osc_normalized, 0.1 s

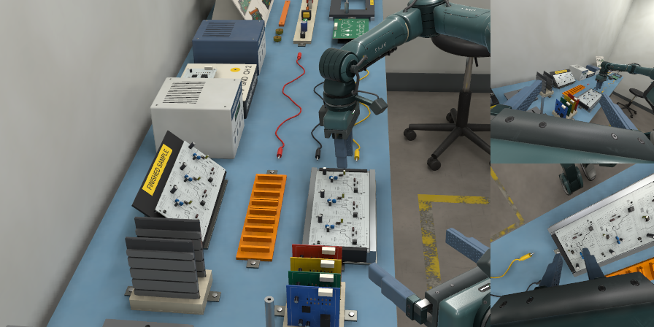R 386 -273 84, -8 3 -100, 29 96 0, 39. L 335 330 320, 55 -83 -7, -83 -55 0, 110. Base. Camera 467 989 881, 9 -84 -54, -100 -7 -5

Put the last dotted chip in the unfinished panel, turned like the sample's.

[-0.053, 0.020, 0.070, 0.048, 0.075, -0.204, 0.28, 0.000, 0.000, 0.000, 0.000, 0.000, 0.000, -1.00, 0.000, 0.000, 0.000]
